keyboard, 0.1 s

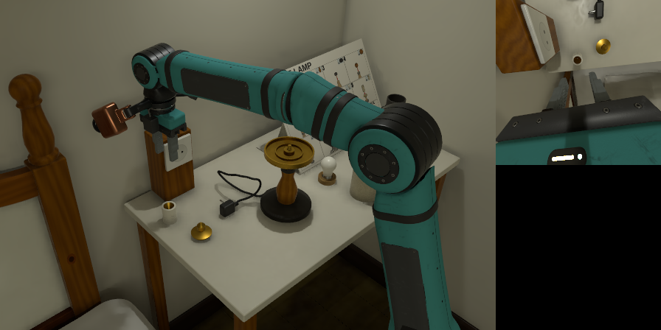R -190 719 1028, 1 100 0, 75 -1 -66, 40. Camera 938, 0 59 81, 100 -1 0

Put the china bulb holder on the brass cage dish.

> f23
